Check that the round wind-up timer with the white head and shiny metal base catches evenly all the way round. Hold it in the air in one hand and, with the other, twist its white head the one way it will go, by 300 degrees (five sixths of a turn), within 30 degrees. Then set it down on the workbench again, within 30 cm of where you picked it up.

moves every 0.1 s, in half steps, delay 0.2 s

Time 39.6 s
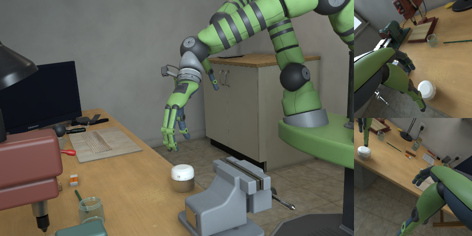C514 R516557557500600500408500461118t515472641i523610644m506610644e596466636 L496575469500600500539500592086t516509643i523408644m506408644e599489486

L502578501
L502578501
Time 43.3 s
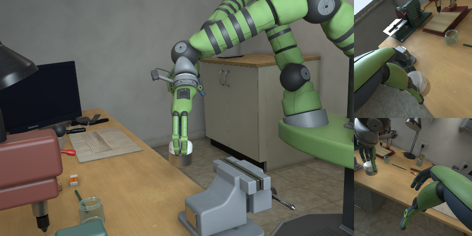C514 R505556539496594466412481456088t515489643i523592644m506592644e589467633 L496575469491599508492491599061t514496646i523420644m506420644e594494489

R470498448465492505500 L506456492521458513500
R470500446465492505500 L504458491522460514500
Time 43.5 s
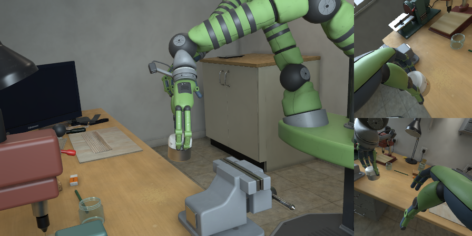C514 R503556535496591460413477456088t515489643i523592644m506592644e585468632 L496572469487599511483487598061t514496646i523420644m506420644e594494488

R473500445467492506500 L505462489525460513500t502474502i498520496m500512497
R473502445467492506500e443524481 L505466487527462513500
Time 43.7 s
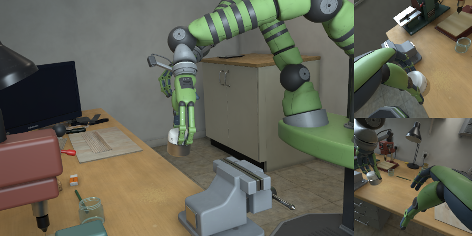C514 R499556529496586449415470457088t515489643i523592644m506592644e581470631 L496568468481597516470478593061t514496646i523420644m506420644e595493487

R475502446467492506500e439526479 L505468489528462512500
R477504447467492506500e438530478 L506470490530464512500
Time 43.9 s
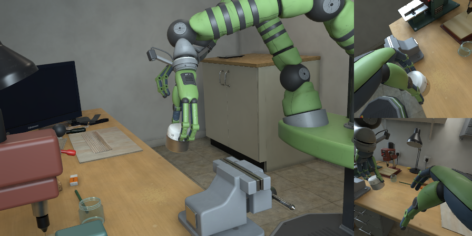C514 R498556525496582443416466457088t515489643i523592644m506592644e577471629 L496566468476595520463472589061t514496646i523420644m506420644e596493485

R478502448467492506500 L505472489530464510500
R479504446466492508500 L505474489532464511500
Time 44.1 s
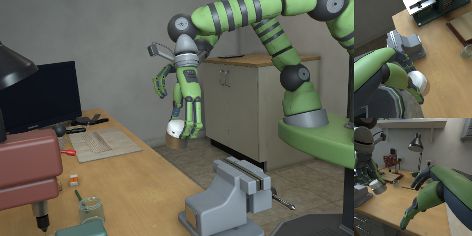C514 R495556519496575434418460459088t515489643i523592644m506592644e572474627 L496563467469592526453462580061t514496646i523420644m506419644e597493482

R482504445465492505500 L505478489533464509500
R482506445465492505500 L505478489533466509500
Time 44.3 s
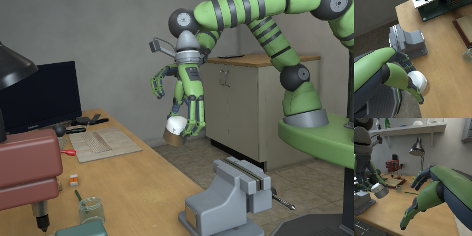C514 R493556514496568427420455461088t515489643i523592644m506592644e567476625 L495561466464588531447454571061t514496646i523420644m506419644e598492480

R484506444465492505500 L505480487536468508500
R486508444467492506500 L505482489536468506500
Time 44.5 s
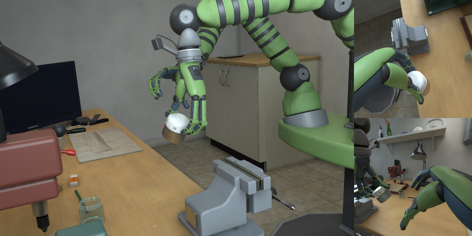C514 R492556511497563422421451463088t515489643i523592644m506592644e562479623 L495560466460585534443448563061t514496646i523420644m506419644e599492477

R488508445467492506500 L505484489537468505500
R488508445467492506500 L505486489537468505500
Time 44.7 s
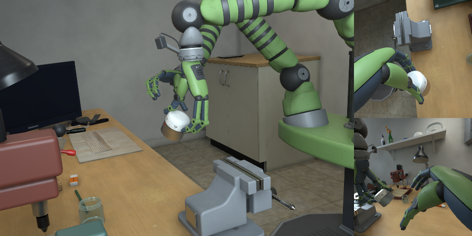C514 R490556504498554416423446467088t515489643i523592644m506592644e557483620 L495558465453579539438439549061t515496646i523420644m506419644e600493474

R491508444467492506500 L505486489538470503500t502475502m500512498
R493510445465492505500 L505490489539470501500
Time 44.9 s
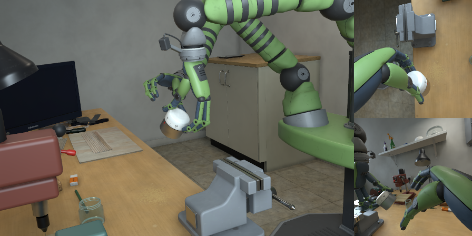C514 R489556501499548412424443470088t515489643i523592644m506592644e552487617 L495557464450576542435435540061t515496646i523420644m506419644e601493471

R493510443465492505500e435574464 L503490488539472499500
R494510446465492505500e437578463 L502492490540472497500
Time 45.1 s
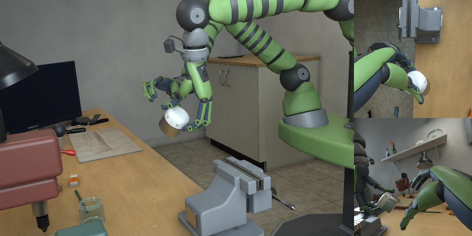C514 R489557496501539408426439473088t515489643i523592644m506592644e547492614 L495556464446571545433431527061t515496646i523420644m506419644e601494468

R495510444467492506500e441580460 L500492489540472497500
R497510445468494504500 L502494490540472493500
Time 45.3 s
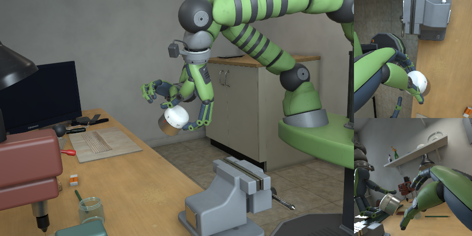C514 R488557491503530405427435477088t515489643i523592644m506592644e542498611 L495555463442566548431429513061t515496646i523420644m505419645e602496465

R499510441472494506500 L500496489539474490500
R501510435480496502500 L499496491538474488500
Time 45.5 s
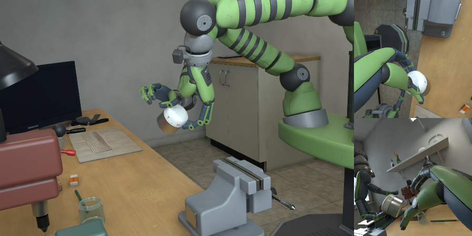C514 R488558485504520402429432483088t515489643i523592644m506592644e537504608 L494555462439560551429430496061t515496646i523420644m505419645e602497462

R501508429 L499496491534476486500
R503506430 L500496494530478484500
